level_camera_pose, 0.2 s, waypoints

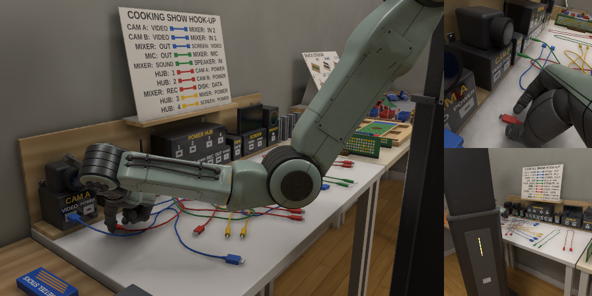R -245 405 789, -36 90 25, 55 -1 84, 10, tips 19 36 149, 21 76 150, 8 52 90, -13 48 80. Base. Camera 426, 0 27 96, 100 1 0
R439601447464590525555499584010t500500500i500500500m500500500r500500500 B500500500

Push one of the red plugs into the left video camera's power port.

R439602447464590525555499584009m499500500r500500501
